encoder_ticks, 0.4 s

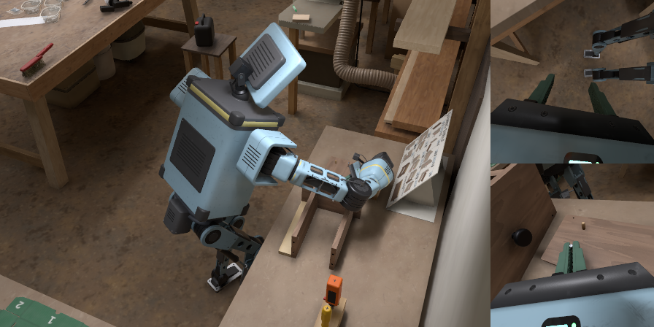R joints 85 51 -74 79 121 -107 62, 396 -289 819, -71 45 -55, 54 84 -1, 5. L joints 58 37 -44 139 69 -102 154, 308 110 858, -8 -36 -93, -97 24 -1, 66. Torso joints 400. Base. Camera -711 -1292 2312, 40 62 -68, 82 -58 -5
3012,2625,1206,2942,3421,833,2750,5,2707,2474,1548,3632,2839,887,3797,66,400,0,0,2048

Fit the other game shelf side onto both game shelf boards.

3065,2661,1196,3110,3334,877,2928,0,2707,2474,1549,3632,2839,888,3797,66,400,0,0,2048
